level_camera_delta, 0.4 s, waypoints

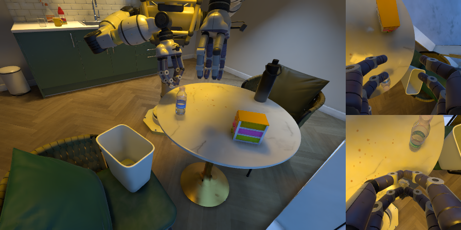R 20 427 953, 20 93 -31, -83 -1 -55, 0, tips 29 -9 235, 29 10 236, -29 14 235, -29 -11 235. L 173 263 682, -4 93 -38, -40 -36 -84, 96, tips 29 60 235, 29 -61 235, -29 -61 234, -29 61 234. Camera 1293, 3 58 81, 100 -4 0

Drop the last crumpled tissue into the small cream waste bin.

R417487453499501501500t500521490i500469485m500470486r500530485 L500500500500500500501t500500500i500500500m500500500r500500500
